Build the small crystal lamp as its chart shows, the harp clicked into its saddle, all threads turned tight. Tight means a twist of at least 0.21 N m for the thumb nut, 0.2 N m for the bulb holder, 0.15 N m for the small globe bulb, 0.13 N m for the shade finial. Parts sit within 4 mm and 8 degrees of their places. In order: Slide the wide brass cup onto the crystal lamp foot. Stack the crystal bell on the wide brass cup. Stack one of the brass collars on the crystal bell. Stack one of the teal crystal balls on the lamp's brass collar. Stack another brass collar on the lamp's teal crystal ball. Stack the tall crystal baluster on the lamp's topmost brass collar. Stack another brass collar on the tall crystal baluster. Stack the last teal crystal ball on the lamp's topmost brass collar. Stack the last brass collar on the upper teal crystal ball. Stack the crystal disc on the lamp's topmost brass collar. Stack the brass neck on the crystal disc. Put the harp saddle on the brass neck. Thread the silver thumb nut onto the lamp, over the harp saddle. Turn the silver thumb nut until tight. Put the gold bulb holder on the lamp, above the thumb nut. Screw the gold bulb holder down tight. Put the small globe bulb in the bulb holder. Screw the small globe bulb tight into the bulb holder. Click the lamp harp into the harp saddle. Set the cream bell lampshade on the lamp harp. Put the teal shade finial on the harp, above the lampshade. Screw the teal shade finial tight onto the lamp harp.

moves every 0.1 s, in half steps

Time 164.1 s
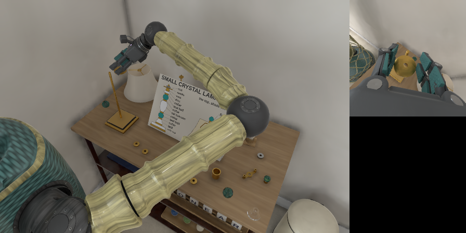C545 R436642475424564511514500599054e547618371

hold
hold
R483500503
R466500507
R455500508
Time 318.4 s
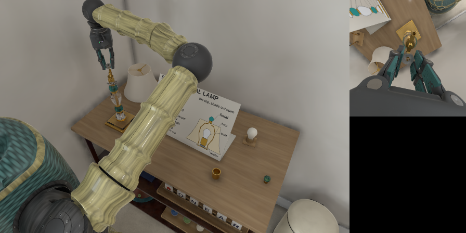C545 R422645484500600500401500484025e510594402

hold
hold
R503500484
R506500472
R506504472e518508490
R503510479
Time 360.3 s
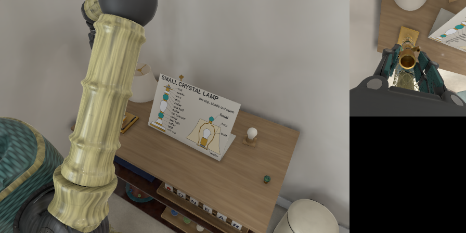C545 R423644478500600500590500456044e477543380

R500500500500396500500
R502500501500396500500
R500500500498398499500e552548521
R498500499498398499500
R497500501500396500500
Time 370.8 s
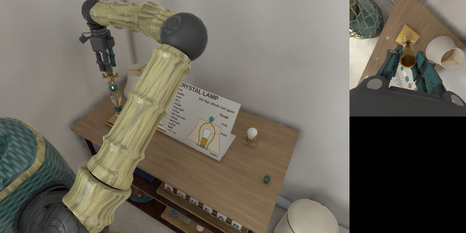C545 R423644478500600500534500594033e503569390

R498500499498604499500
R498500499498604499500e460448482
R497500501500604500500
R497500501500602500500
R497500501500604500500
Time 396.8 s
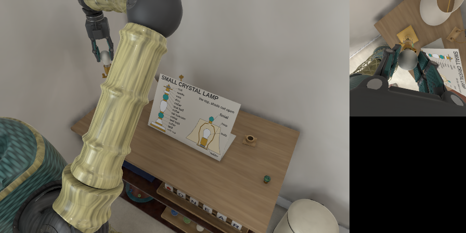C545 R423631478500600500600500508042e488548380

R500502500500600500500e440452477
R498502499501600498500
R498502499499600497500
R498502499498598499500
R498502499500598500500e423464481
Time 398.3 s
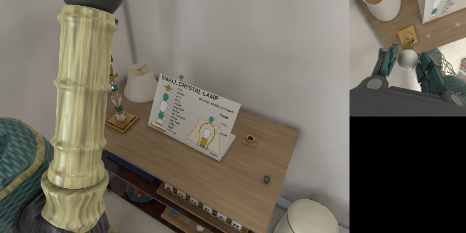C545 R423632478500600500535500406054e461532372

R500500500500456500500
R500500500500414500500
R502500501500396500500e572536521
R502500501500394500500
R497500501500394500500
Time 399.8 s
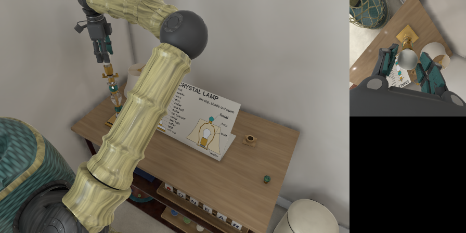C545 R423631478500600500491500600054e503567389

R500500500500392500500
R500500500500394500500
R498500499500394500500
R497500501500394500500e512538517
R498500499500394500500
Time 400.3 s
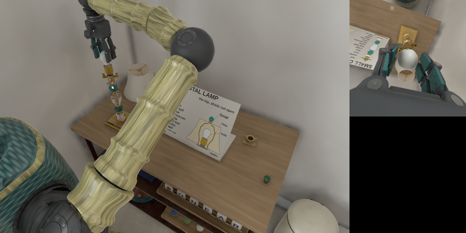C545 R423631478500600500411500545054e509580394

R498500499500394500500
R500502500501394498500
R500500500501394498500
R498500499500400500500
R500500500500438500500
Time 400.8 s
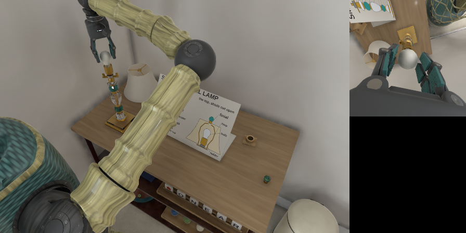C545 R423631478500600500412500453054e511591398

R500500500500478500500
hold
R498500499500502500485
hold
hold
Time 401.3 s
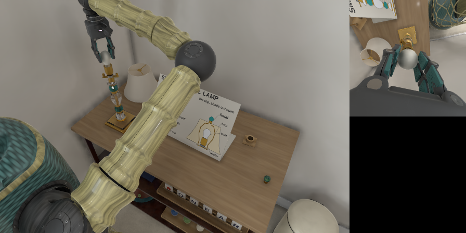C545 R423631478500600500413500450043e512591399

R500500500
R500500500500506500500
R500500500500544500495
R500500500500586500500
R500500500500604500500
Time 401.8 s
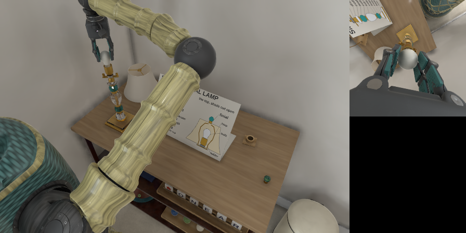C545 R423631478500600500400500491042e511588397

R500500500498606499500
R498500499498606499500
R498500499500608500500
R498502499500608500500
R497502501500606500500
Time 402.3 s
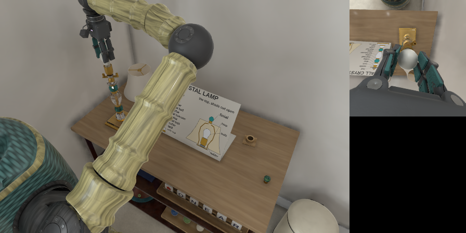C545 R423632478500600500440500580042e508577393

R497502501500606500500
R497502501500606500500
R497502501500608500500
R497502501500608500500e469446477
R497502501500606500500
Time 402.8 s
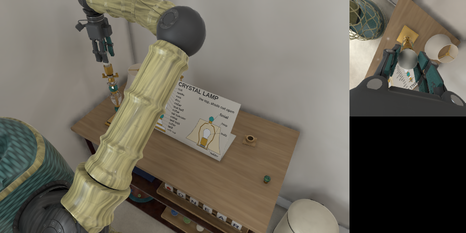C545 R423632478499600500537500593042e501564387

R497502501498606499500
R497502501498606499500
R497502501500606500500
R497502501500608500500e450446475
R497502501500608500500
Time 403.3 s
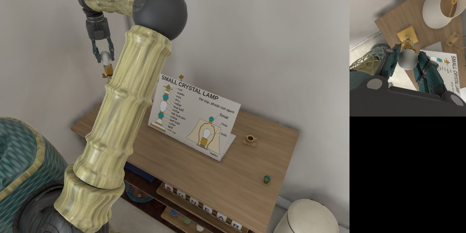C545 R423632478499600500599501517042e490550381

R497502501499606497500
R499502502498606499500
R499502502500606500500e429454477
R499502502501606498500
R497502501499606497500
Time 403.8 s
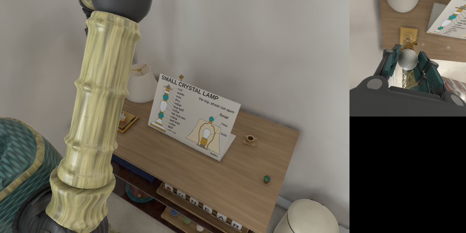C545 R423632478499600500567500425042e473538375

R499502502499600497500
R500502500499562497500
R500502500499522497500
hold
hold
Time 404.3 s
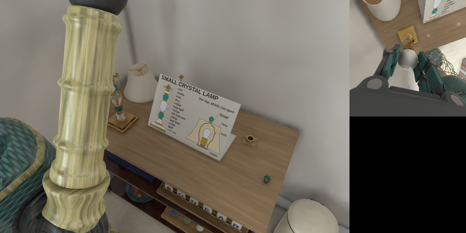C545 R423632478500600500534500406042e463533372

R500500500500500500500
hold
hold
hold
R500500500500500500512
hold
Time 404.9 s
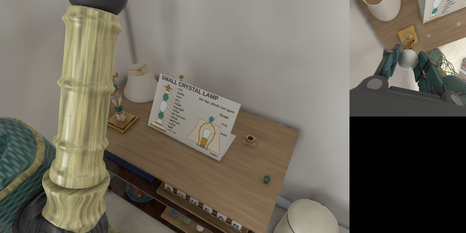C545 R423632478500600500533500406045e464533372

hold
hold
R498500499500496500500
R498500499498462499500
R500502500499420497500
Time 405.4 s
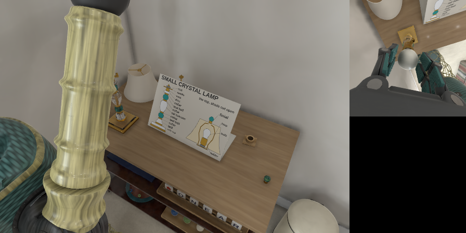C545 R423632478500600500544500410055e466534373

R504502502500398500500e569536522
R502500501500394500500
R498498499500394500500
R498500499500392500500
R499502502500392500500
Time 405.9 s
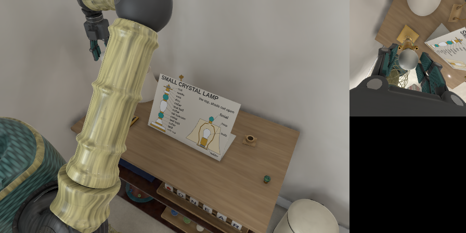C545 R423632478500600500599500489055e485546379

R502500501500394500500e551548523
R500500500500394500500
R498500499500394500500
R500502500500394500500
R500500500500394500500
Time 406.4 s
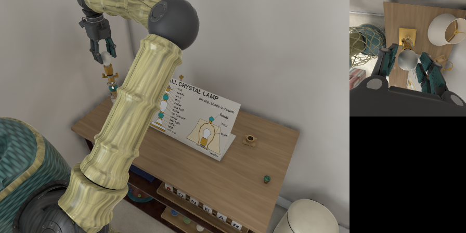C545 R423632478500600500569500572055e499560385

R498500499498394499500e529546524
R497500501498394499500
R497500501500392500500
R500500500500394500500
R503500499500394500500
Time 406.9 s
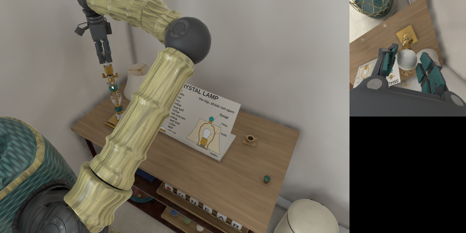C545 R423632478500600500465500594055e506573391

R500500500500394500500
R497502501500394500500
R498502499500394500500
R500500500501394498500
R500498500501392498500
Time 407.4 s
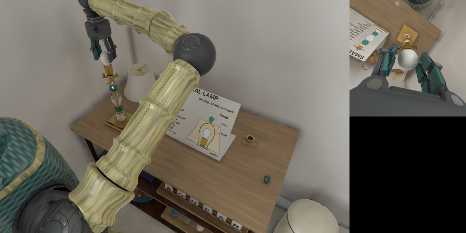C545 R423632478499600500405499530055e511585396

R498500499500392500500
R498502499500396500500
R500502500500430500500
R498500499500474500500
R498498499
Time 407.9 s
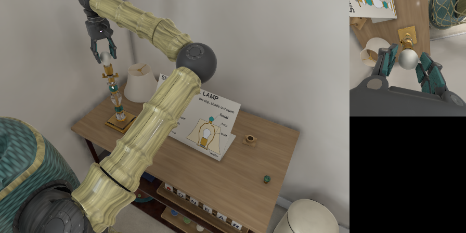C545 R423632478499600500413499450055e512593399

R498498499501500498484
R500500500
hold
hold
R500500500498504499500
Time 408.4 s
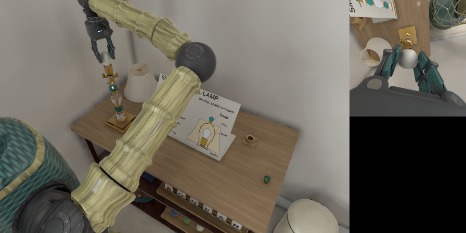C545 R423632478500600500413500450043e512593399

R500500500498536499495
R500500500500580500500
R500502500500602500500
R500502500500606500500
R498502499500606500500
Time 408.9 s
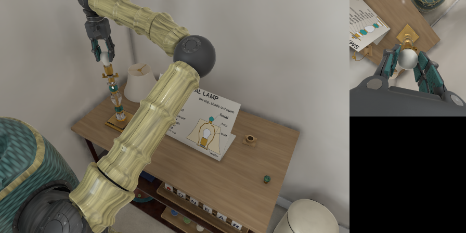C545 R423632478500600500402500518043e510585397

R498502499500606500500
R498502499500608500500
R497502501500608500500
R497502501500606500500
R497502501500606500500
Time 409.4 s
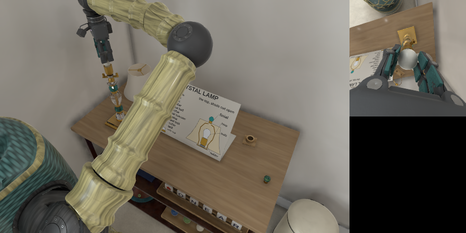C545 R423632478500600499463500593043e507574392

R497502501500606500500e476448476
R497502501500608500500
R497502501501608498500
R497502501500606500500
R497502501500606500500
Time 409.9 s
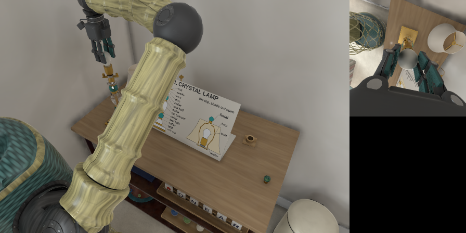C545 R423632478500600500560501580043e499560386

R497502501500608500500
R497502501500608500500e452446476
R497502501500606500500
R497502501498606499500
R499502502498606499500
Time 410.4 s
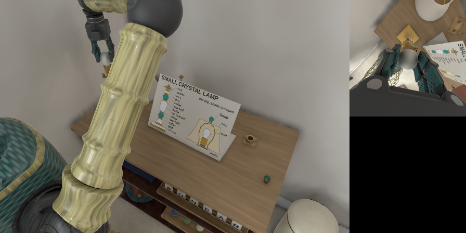C545 R423632478499600500600501501043e487547380

R499502502501606498500e432452476
R499502502501606498500
R499504502499606497500
R499504502498604499500e420460479
R500502500499570497500
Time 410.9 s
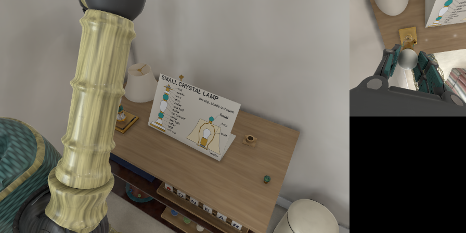C545 R423633478499600500545501411043e468535374

R500502500499528497500
hold
R500502500
R500500500500500500500
hold
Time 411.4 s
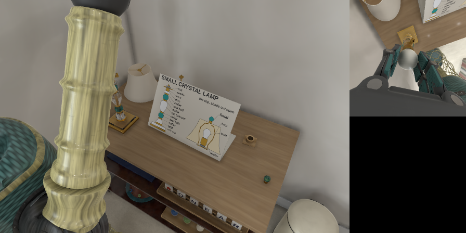C545 R423633478500600500533500406043e465534372

hold
hold
R500500500500500500511
hold
hold
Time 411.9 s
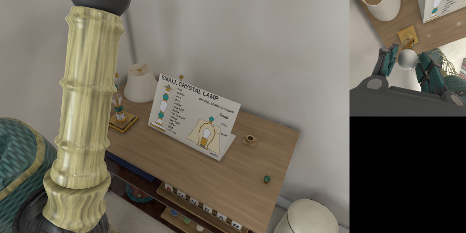C545 R423633478499600500533500405054e465534372

hold
R498500499500498500500
R498500499498470499500
R500502500499426497500
R502502501500400500500
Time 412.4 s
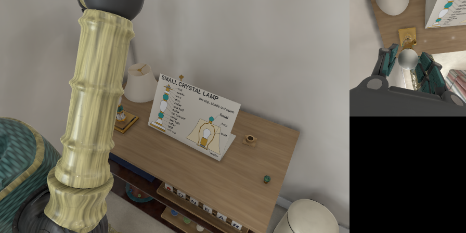C545 R423633478500600500557500418054e470536374

R502502501500394500500e569540522
R500500500500396500500
R496498500500396500500
R499500502500394500500
R502502501500394500500e551548523
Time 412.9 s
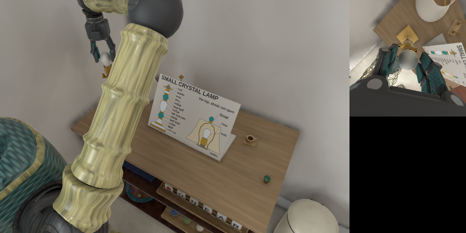C545 R423633478500600500599500514054e488549381

R500500500500394500500
R498498499500394500500
R500500500500394500500
R500502500500396500500
R498502499500396500500
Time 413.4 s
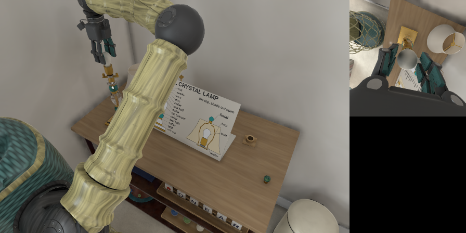C545 R423633478500600500541500591054e501563387

R498500499498394499500e525546522
R500500500498394499500
R500500500500394500500
R500500500500396500500
R500500500500396500500
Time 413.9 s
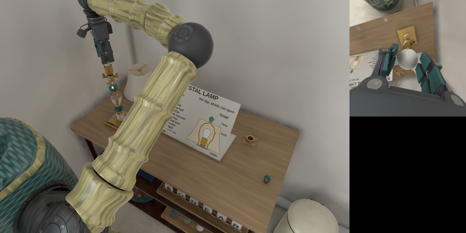C545 R423632478500600500445500584054e507576392

R497500501500422500500
R497500501500464500500
R498500499
R498500499500500500485
hold
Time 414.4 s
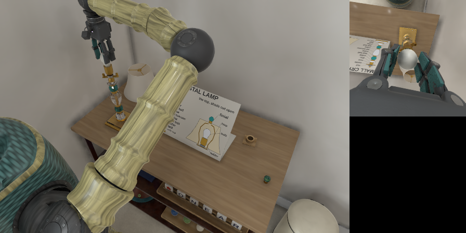C545 R423633478500600500425500567048e509580394

R500500500
hold
hold
R500500500500528500495
R500500500500570500500
R498500499500594500500
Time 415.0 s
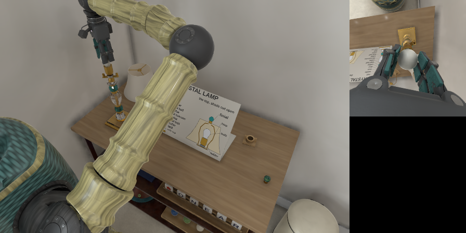C545 R423633478499600500452500588043e508577393

R497500501500602500500
R499500502498602499500e474448480
R497500501498602499500
R497500501499602497500
R499502502498602499500
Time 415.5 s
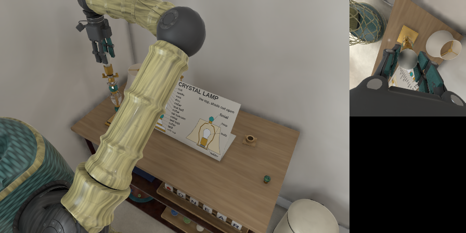C545 R423633478500600500537500593043e501564388

R499502502500602500500
R497502501500602500500
R497502501500602500500
R497502501500602500500e452450476
R497502501500600500500
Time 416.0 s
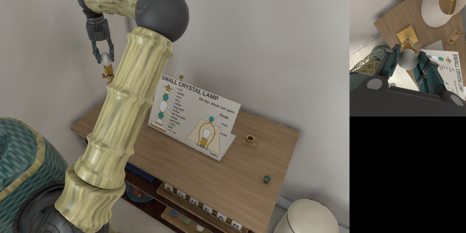C545 R423633478500600500599500512043e491552382

R497502501500602500500
R499502502498602499500
R499502502498600499500e435454479
R499502502500592500500e458470486
R499502502501580498500e497500501
